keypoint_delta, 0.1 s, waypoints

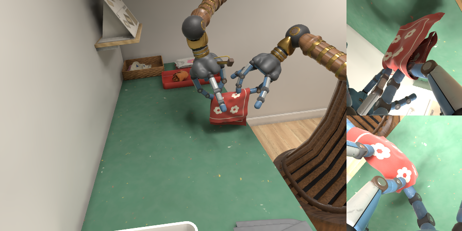R 126 443 850, 26 97 2, -96 26 -9, 0, tips 0 -9 178, 141 0 160, 1 10 177, -140 0 160. L 237 446 861, -71 71 -6, 70 71 7, 0, tips 0 9 178, 139 0 161, 0 -10 177, -140 0 160. Base. Camera 644, -5 52 85, 99 10 0

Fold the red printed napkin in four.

R508492470491504501482504500t500506497i500500500m499491494r501500500 L491494469500500500500500500t500497498i501500499m500511493r501500500 B500500500
